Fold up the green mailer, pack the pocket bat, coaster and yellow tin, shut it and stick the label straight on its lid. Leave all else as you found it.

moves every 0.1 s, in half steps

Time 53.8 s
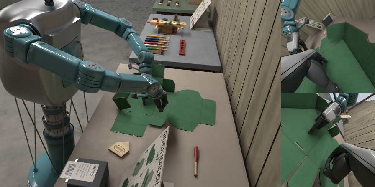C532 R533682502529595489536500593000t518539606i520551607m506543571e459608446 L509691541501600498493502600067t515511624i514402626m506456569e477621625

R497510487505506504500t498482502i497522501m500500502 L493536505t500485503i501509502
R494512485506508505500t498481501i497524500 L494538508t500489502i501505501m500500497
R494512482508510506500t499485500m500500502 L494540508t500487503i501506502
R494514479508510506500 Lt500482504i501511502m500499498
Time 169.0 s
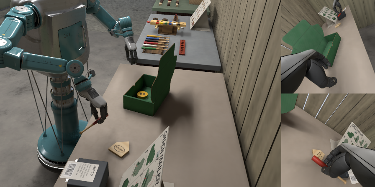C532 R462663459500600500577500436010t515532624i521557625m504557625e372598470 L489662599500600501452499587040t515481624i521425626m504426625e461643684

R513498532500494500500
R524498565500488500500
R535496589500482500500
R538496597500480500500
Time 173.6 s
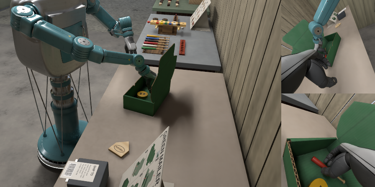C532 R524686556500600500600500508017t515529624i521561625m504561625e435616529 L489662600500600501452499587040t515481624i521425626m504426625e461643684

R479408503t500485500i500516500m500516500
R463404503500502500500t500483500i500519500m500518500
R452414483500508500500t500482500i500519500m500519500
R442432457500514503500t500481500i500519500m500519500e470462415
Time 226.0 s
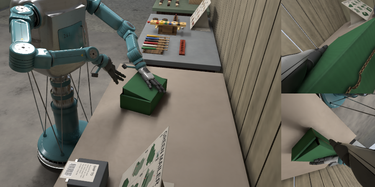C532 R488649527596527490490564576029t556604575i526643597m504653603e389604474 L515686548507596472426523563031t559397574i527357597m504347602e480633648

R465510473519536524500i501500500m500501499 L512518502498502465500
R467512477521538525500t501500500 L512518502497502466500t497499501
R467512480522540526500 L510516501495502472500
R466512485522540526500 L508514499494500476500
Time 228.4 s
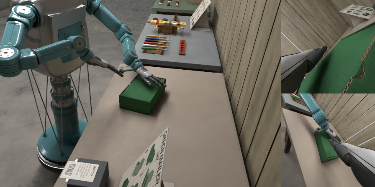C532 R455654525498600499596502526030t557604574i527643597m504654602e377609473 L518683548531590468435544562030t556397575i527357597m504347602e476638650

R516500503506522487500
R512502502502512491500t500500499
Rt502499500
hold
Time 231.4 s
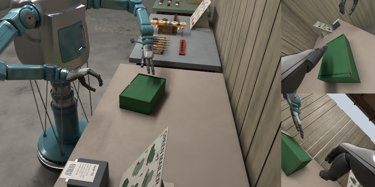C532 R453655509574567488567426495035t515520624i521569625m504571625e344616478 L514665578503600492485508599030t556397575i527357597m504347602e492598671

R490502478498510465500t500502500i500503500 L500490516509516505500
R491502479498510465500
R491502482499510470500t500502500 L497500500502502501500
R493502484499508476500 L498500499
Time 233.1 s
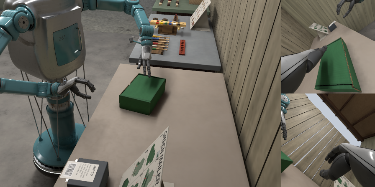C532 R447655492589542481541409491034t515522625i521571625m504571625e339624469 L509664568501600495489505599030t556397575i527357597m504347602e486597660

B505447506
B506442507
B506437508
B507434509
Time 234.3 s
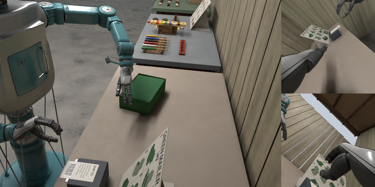C532 R429655420590542488542409494034t515522625i521571625m504571625e323624390 L486664501501600495482505598030t556397575i527357597m504347602e456597590

B504464504
B503472504
B502481503
B501490501
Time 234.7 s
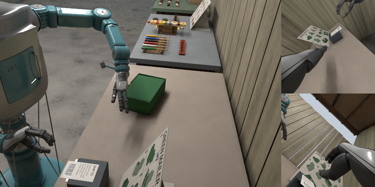C532 R427655408590542489542409494034t515522625i521571625m504571625e321624377 L483664489501600495481505598030t556397575i527357597m504347602e452597579

hold
hold
hold
hold
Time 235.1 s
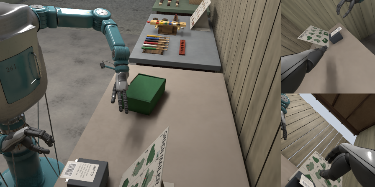C532 R427655408590542489542409495034t515522625i521571625m504571625e321624376 L482664489501600495481505598030t556397575i527357597m504347602e452597578

hold
R500526497
R501554493500502500500
R502576488
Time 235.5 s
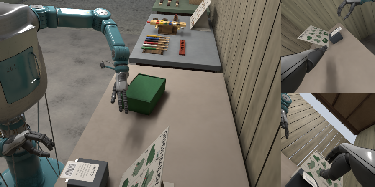C532 R427660407590542488542409494034t515522625i521571625m504571625e321627378 L482664489501600495481505598030t556397575i527357597m504347602e452597578

R505582488500502500500
R515568492
R524548494
R522528495
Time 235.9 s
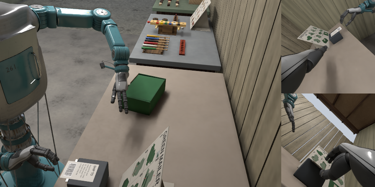C532 R430674405590542488541409494034t515522625i521571625m504571625e325635383 L482664489501600495481505598030t556397575i527357597m504347602e452597578

R514516496
hold
hold
hold
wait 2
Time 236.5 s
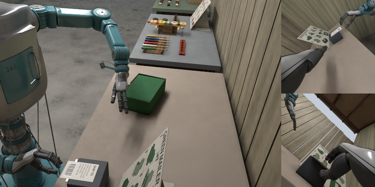C532 R431676405590542488542409494034t515522625i521571625m504571625e326637384 L482664489501600495481505598030t556397575i527357597m504347602e452597578

R499500502
hold
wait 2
R518500497
R536500494
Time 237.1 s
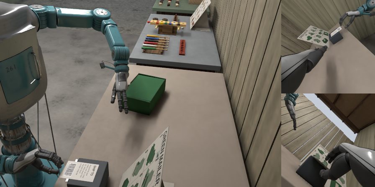C532 R433676404590542488542409494034t515522625i521571625m504571625e327637384 L482664489501600495481505598030t556397575i527357597m504347602e452597578

R545498493
R541498495
R525500498
hold
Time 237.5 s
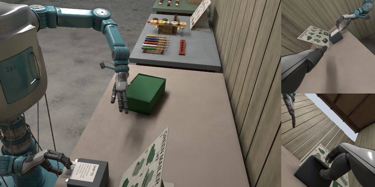C532 R440676404590542488542409494034t515522625i521571625m504571625e332640385 L482664489501600495481505598030t556397575i527357597m504347602e452597578

hold
R500500500
hold
Rt500505500i500495500m500495500
hold
Rt500505500m500495500
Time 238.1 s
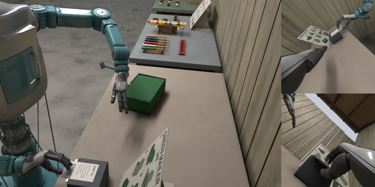C532 R440676404590542488542409494026t515526625i521567625m504567625e332640385 L482664489501600495481505598030t556397575i527357597m504347602e452597578

Rt500505500i500495500m500495500
Rt500505500i500495500m500495500
Rt500505500m500495500
Rt500504500i500495500m500495500
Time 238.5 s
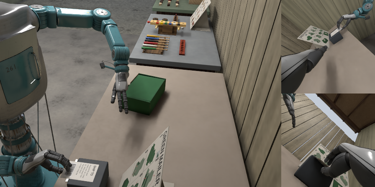C532 R440676404590542488542409494016t516531625i521562625m504562626e332640385 L482664489501600495481505598030t556397575i527357597m504347602e452597578

Rt500505500i500495500m500495500
Rt500505500i500495500m500494500
Rt499505500i500495500m500494500
Rt499505500i500495500m500494500
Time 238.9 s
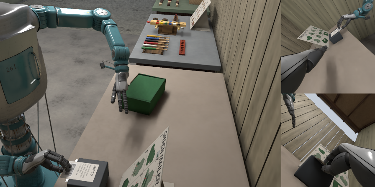C532 R440676404590542488542409494005t515537625i521557626m504556626e332640385 L482664489501600495481505598030t556397575i527357597m504347602e452597578

Rt500505500i500495500m500499500
Rt500505500i500496500m500500499
Rt501505498i500496498m500496498
Rt502515493i499489495m500492496
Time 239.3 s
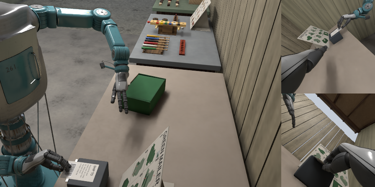C532 R440676404590542488542409494000t515540625i521555626m504555626e332640385 L482664489501600495481505598030t556397575i527357597m504347602e452597578

Rt503524488i499483491m501488495
Rt503526487i499481491m501488494
Rt503524489
Ri498483492
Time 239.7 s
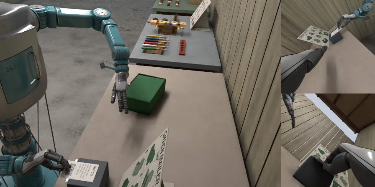C532 R441675404590542487541409494000t515543623i519553625m505554625e332640385 L482664489501600495481505598030t556397575i527357597m504347602e452597578

hold
hold
hold
hold
hold
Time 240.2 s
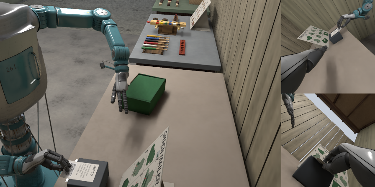C532 R441675403590541487541409494000t516542623i524553625m505554625e332640385 L482664489501600495481505598030t556397575i527357597m504347602e452597578

R479496506
R460484508
R439462511
R438438508t501521490i495481491
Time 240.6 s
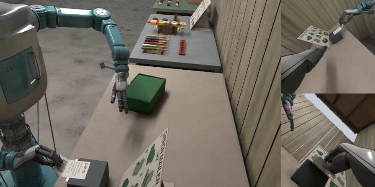C532 R432670405590542488542409494000t517545623i524553625m505554626e326636383 L482664489501600495481505598030t556397575i527357597m504347602e452597578

R445420506
R451412506
R465418505
R482432503
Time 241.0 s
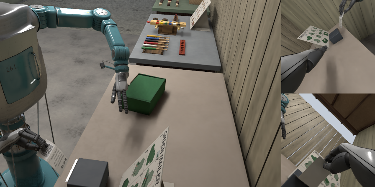C532 R423653406590543488542410494000t516544623i523553625m505554626e318622376 L482664489501600495481505598030t556397575i527357597m504347602e452597578

R493454502
R499474502
R500490500
hold
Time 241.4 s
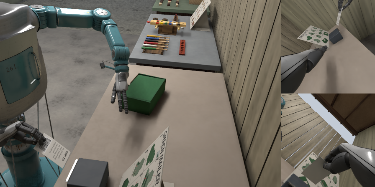C532 R422648406590543488542409494000t516544623i523553625m505554626e318617374 L482664489501600495481505598030t556397575i527357597m504347602e452597578

hold
B500501500
B500506500
B500514501
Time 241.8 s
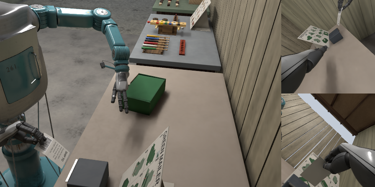C532 R423648407590542488542409494000t516544623i523553625m505554626e318617375 L483664490501600495481505598030t556397575i527357597m504347602e452597579

B500524501
B500534502
B500543502
B500551503
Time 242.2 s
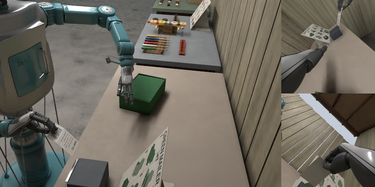C532 R429648423590542488542409494000t516544623i523553625m505554626e324617388 L489664506501600495480505598030t556397575i527357597m504347602e457597593

B500557503
B500561503
B500564503
Rt503520490i496481490m500488493 B499567504
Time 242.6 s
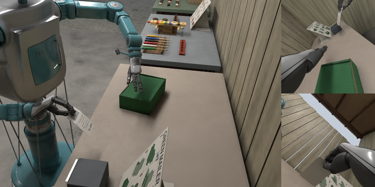C532 R439648450590542489542409494000t516544623i523553625m505554626e334617412 L498664533501600495479505598030t556397575i527357597m504347602e465597619

B499567504
B500566504
B500563503
B500558503
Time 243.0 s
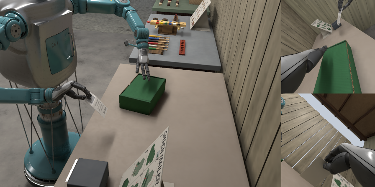C532 R450648478590542490542409495000t516543623i523552625m505553625e345617440 L508664562501600495478505597030t556397575i527357597m504347602e474597648

B500552503
B500545502
B500538502
B500529502
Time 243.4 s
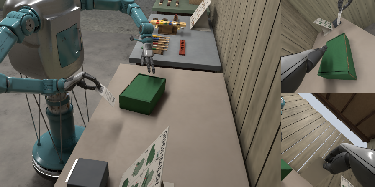C532 R457648497590542491542409495000t516543623i523552625m505553625e353617459 L514664582501600495477505597030t556397575i527357597m504347602e480597668

B500519501
B500509500
hold
hold
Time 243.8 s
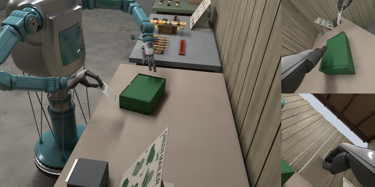C532 R458648500590542491542409495000t516543623i523552625m505553625e355617464 L515664585501600495477505597030t556397575i527357597m504347602e481597673

hold
hold
R523500525500506500500
R548502548500512500500
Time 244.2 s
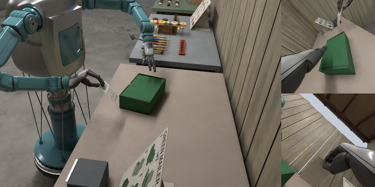C532 R461648503590542488542409494000t516543623i523552625m505553625e355620465 L515664585501600495477505597030t556397575i527357597m504347602e481597673

R566500568500514500500
R572500576500516500500
R577500580500518500500e577606586
R578500581500518500500e586592593
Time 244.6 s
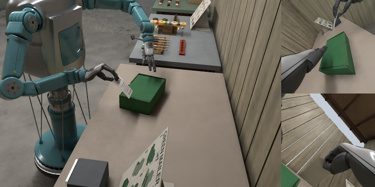C532 R477648518588542477540409489000t516543623i523552625m505553625e367644480 L515664585501600495477505597030t556397575i527357597m504347602e481597673

R578500581500516500500e588576600
R577502583499516502500e587560604
R575502581500516500500e588542607
R575504579500514500500e583526603
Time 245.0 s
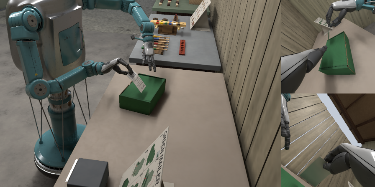C532 R493649534584542466539409484000t516543623i523552625m505553625e386657502 L515664585501600495477505597030t556397575i527357597m504347602e481597673

R563512565502508501500e567512582
R548518551502504501500
R530516530
R516508516t503520491i496481490
